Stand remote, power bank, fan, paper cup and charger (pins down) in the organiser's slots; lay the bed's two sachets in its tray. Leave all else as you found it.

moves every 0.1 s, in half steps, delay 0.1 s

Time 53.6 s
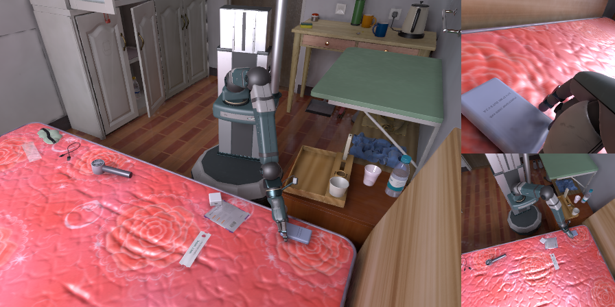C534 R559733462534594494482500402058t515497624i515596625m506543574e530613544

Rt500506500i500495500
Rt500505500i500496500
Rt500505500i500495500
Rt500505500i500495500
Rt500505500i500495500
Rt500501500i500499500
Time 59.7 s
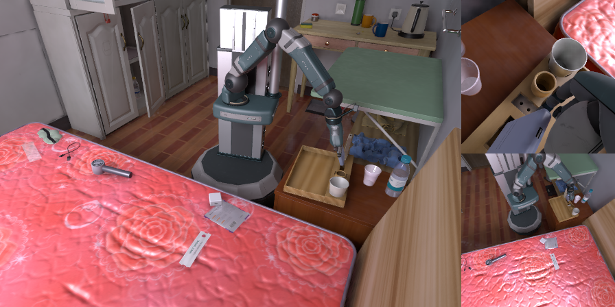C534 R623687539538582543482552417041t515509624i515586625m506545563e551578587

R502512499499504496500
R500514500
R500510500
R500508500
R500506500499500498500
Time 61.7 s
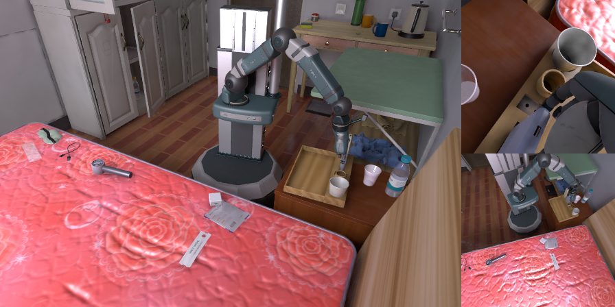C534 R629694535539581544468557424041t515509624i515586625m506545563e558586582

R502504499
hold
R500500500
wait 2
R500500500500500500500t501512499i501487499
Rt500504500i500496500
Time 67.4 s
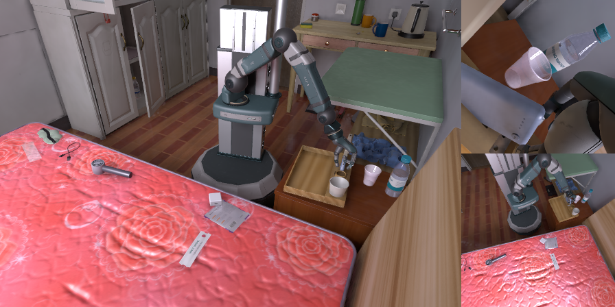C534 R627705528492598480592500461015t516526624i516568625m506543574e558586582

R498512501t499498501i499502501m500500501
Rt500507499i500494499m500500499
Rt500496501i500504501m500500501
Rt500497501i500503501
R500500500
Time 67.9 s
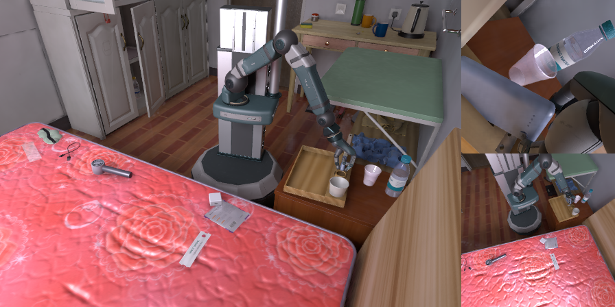C534 R627707528492598480592500461008t516531623i516563624m506543574e559588581

Rt500504500i500497500
Ri500495500
Rt500505500i500495500
Rt500504500i500495500
Rt500501500i500495500
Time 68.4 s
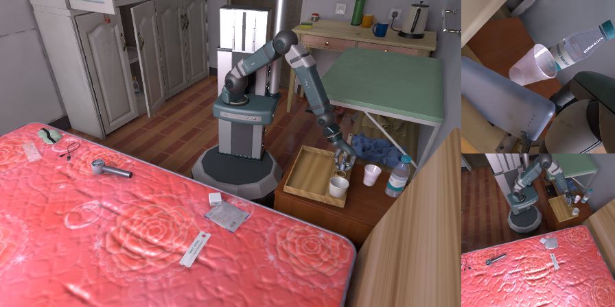C534 R627707528492598480592500461007t516531624i516563626m506543575e559588581

Rt500501499i500497499m500500499
Rt500505498i501494498m500500497
Rt500506498
Rt500507499m500500497
Rm500500497
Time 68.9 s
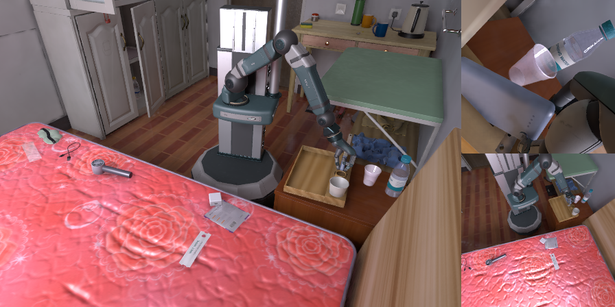C534 R627707528492598480592500461006t515532624i516561625m506543572e559588581

Rm500500497
Rm500500497
hold
R500498500i500494498m500500497
R499486496
R498472494
R499464498
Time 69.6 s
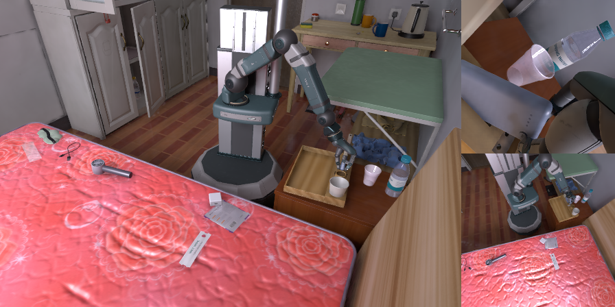C534 R627705527492598480592500461005t515532624i515561625m506544566e559587582

R501464504
R505464509502500499500
R506466513
R507468515502500499500
R507472518
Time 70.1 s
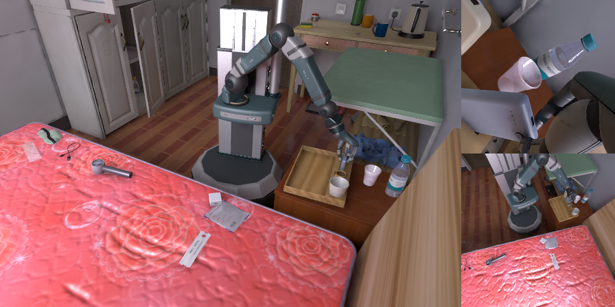C534 R628696529492598481592500461005t515532624i515561625m506544566e555582585

R507478518503500500500
R508482517504500499500
R508488517
R508496517502500499500
R507502515502500499500
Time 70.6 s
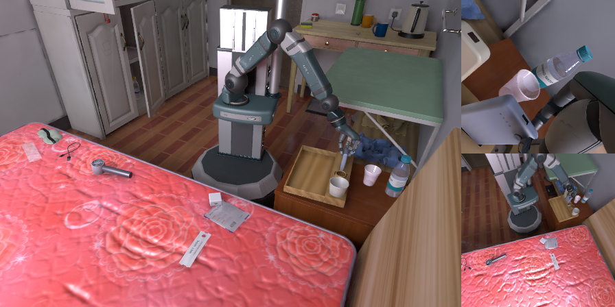C534 R630692534493598483592500461006t515532625i515561625m506544566e554579589

R506506513502500499500
R504512512502500499500
R502516509
R502518506503500500500
R504516505
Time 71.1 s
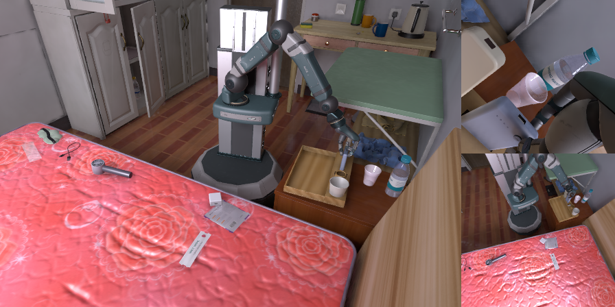C534 R631695537494599484592500461006t515532625i515561625m506544566e555580589

R502510503
hold
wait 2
Rt500503499i500497499
R500500500t501500500i500499500
Rt500498500i500502500
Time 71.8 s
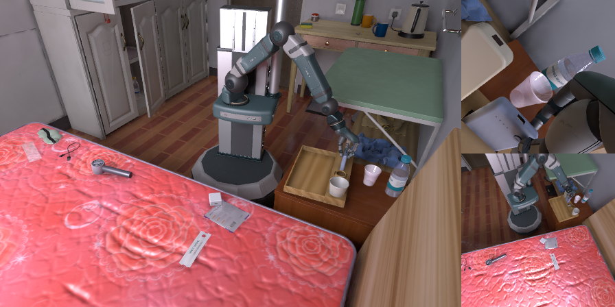C534 R631697537493599485592500461006t515532625i515561625m506544566e556581588

Rt500496500i500504500
Rt500494500i500507500m500500502
R500496500t500495500m500499503
R500480500i500503500m500498504
R498464497t500499500m500499504
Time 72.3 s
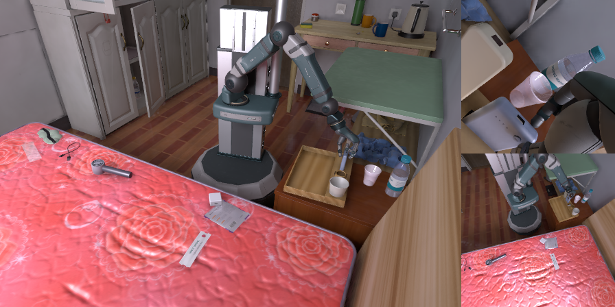C534 R631697537493599485592500461015t516526625i515568625m506543568e556581588

R493458485500504500500m500500502
R490458475500506500500m500500502
R488464472500506500500m500500502
R488472472500506500500
R492484481m500501502
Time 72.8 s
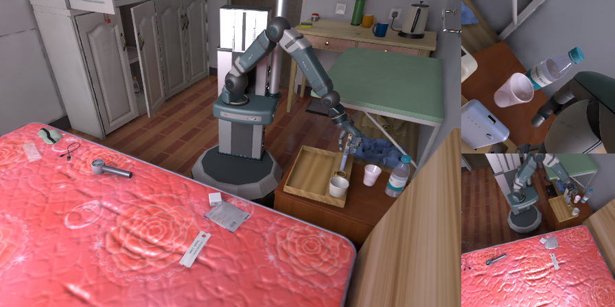C534 R629686533493599485591500458016t515525625i516568625m506542572e551577590

R497494492
hold
Rm500501501
R496500498i500501500
R480504485497502500500
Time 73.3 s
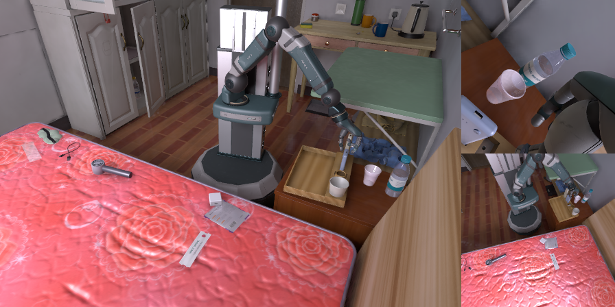C534 R628684530493599485590500456016t515525625i516568625m507543574e550577590

R461510470494504499500t500498500i500502500
R441514458493506501500
R425518450491508502500t500497500i500503500
R416518446490508503500
R412520447490508503500t500497500i500503500
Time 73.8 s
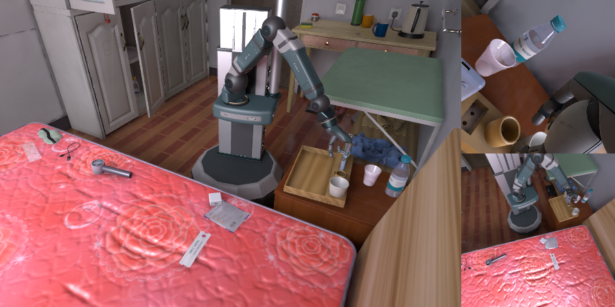C534 R614688520491598480588498452020t515522625i516571625m507543574e546576587

R409520453490508503500
R407520457488508504500t500497500i500503500
R405520458489508506500
R403520462489508506500t500497500i500503500
R401520466489510506500
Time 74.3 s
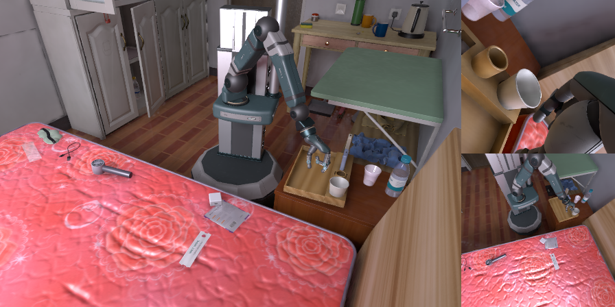C534 R589694508486595471584496446025t515519625i516575625m507543574e539575581

R401520469489510506500t500497500i499503500
R400522474489510506500
R399520479491510507500t500497500i500503500
R397520483489510509500t500497500
R398522487489510509500t500496500i500503500
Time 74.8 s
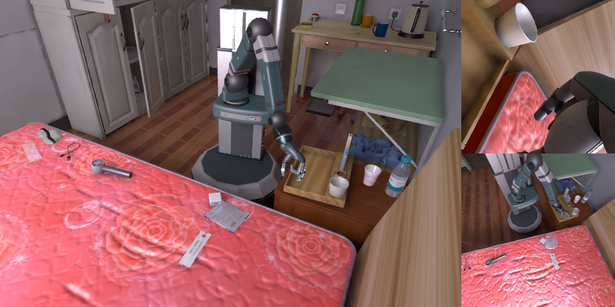C534 R563699501478591464579495439031t515515625i515579625m507543574e531575576

R397524493490510510500
R396524498490510510500t500497500i500503500
R397522503490510510500
R398522504492510512500t500497500i500503500
R398524510492512512500
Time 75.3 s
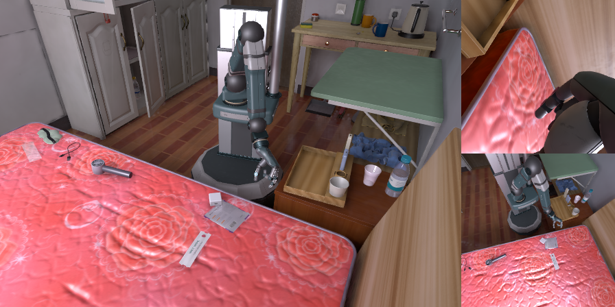C534 R535705500467584458573495432037t515511625i515583625m507543574e523577570

R397524515492512512500t500496500i500503500
R398522520493512513500
R401524523493512513500t500496500i500504500
R404524528493512513500
R410524531493512513500t500497500i500503500
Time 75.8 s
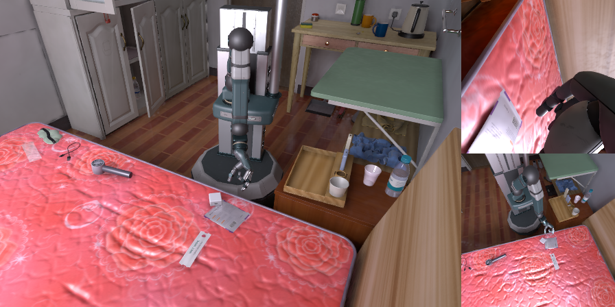C534 R508711505453577456566497425044t515506625i515587626m507543574e513582564

R424520530494510512500
R443514525497508510500
R467508513
R488504504500502503500
R496500501
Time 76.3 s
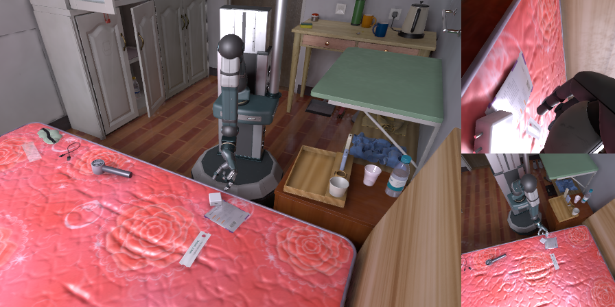C534 R493715511444571457560500420047t515504625i515589626m507543574e504587559

hold
hold
hold
R499514518
R500530536
R500546538500502500500
